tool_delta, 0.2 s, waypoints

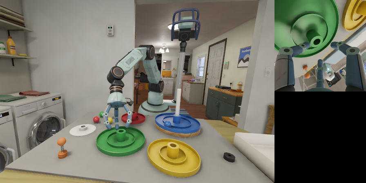R -79 238 499, 13 84 -53, 21 -55 -81, 66, tips 0 -41 147, 36 20 147, -35 21 147. Base. Camera 321, 0 17 99, 100 -2 0

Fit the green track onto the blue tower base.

R507490492500500500501t500500500i500500500m500500500
